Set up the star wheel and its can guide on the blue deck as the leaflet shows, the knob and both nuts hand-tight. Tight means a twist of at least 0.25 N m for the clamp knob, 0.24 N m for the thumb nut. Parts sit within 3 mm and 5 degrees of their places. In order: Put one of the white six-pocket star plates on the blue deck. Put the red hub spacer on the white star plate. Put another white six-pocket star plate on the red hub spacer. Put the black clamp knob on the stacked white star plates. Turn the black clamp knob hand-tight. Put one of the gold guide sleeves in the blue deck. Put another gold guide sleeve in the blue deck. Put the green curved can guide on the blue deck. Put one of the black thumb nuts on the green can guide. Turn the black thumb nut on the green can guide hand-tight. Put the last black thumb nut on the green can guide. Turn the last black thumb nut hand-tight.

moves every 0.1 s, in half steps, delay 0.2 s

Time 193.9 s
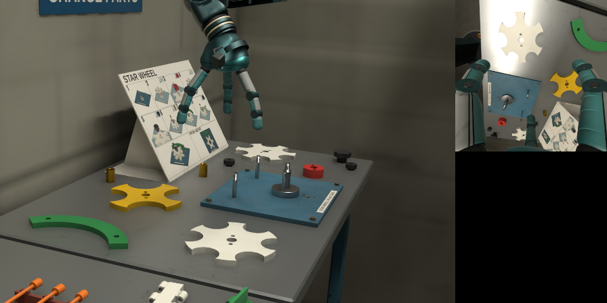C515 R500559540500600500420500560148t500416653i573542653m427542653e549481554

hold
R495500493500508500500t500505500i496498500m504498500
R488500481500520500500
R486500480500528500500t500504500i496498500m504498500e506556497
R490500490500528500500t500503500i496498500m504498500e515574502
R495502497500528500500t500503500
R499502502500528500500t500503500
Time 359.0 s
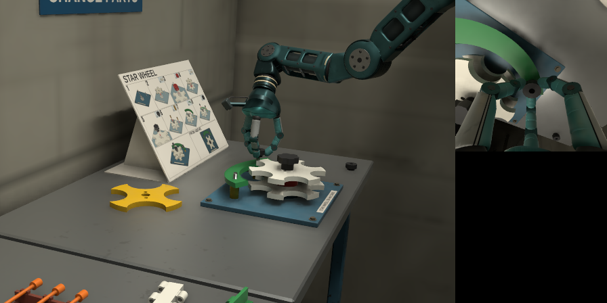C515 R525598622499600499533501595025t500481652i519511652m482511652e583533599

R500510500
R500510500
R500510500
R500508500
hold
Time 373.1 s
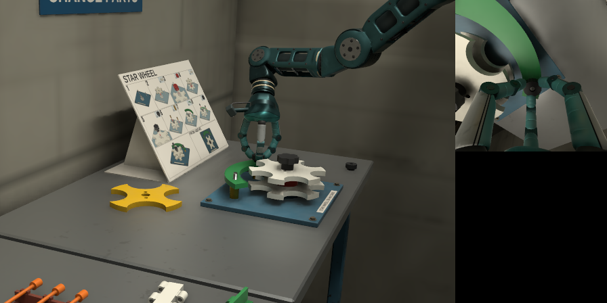C515 R525600622500600500505500600025t500481651i520511652m482510652e578528602

R500498504500536500500
R501498503500524500500
R501498503500518500500
R501498503500518500500
R501498503502518501500
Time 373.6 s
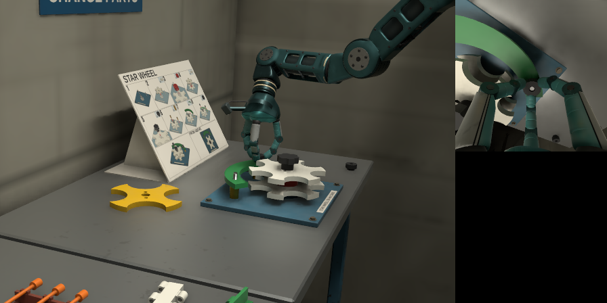C515 R525600622500600500533500594024t500481651i519511652m482510652e583533600

R501498503501518503500
R501498503499518502500
R501498503500518500500
R501498503500518500500
R501498503500518500500
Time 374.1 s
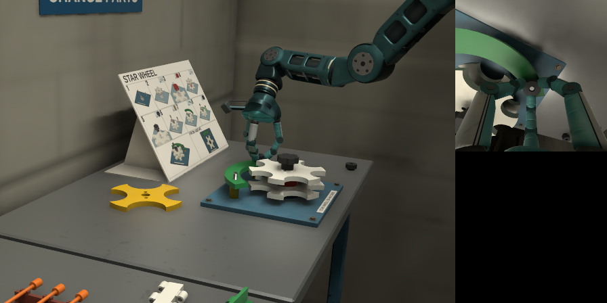C515 R525600622499600500545500589024t500481651i519511652m483510652e585535598

R501498503500518500500
R502500501500500500500
hold
hold
hold
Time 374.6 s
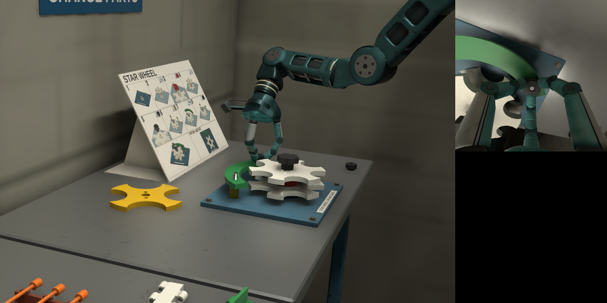C515 R525600622500600500550500587024t500481651i519511652m483510652e586536597

hold
R502500501500504500500i462479469m538480469
R502500501500516500500
R500500500500528500500i462479469m538480469
R502500501500536500500i462479469m538480469
R502498501500536500500i462479470m538480469
R502500501500524500500i462479470m538480469
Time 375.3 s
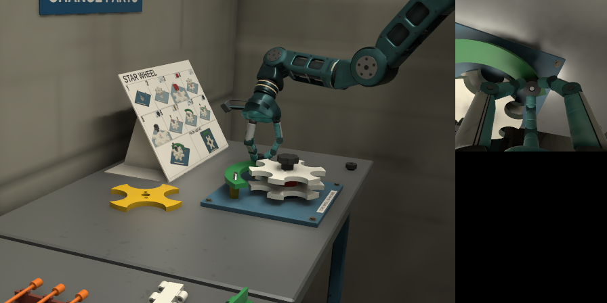C515 R525600622500600500557500582024t500481651i519511652m483510652e588537596

Ri461479469m538480469
Ri461479469m538480469
Ri462479469m538480469
Rt500522488i469483479m530484479
Rt500508497i488494495m512494495
Rt500499500i500500501m500500501
Rt500499500i501500500m499500500
R500500500t500499499i501501499m499501499
